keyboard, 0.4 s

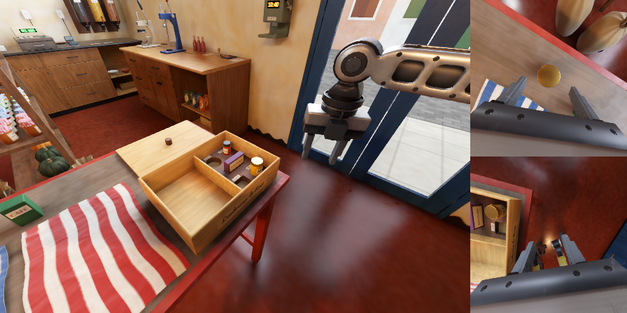R 204 272 323, 0 100 0, 96 0 -27, 52. L -753 360 189, -20 97 9, 43 0 90, 85. Base. Head 3 40. Camera 1275, 0 64 76, 100 0 0

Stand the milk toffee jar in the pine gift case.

L> a2 f9 w1 x3
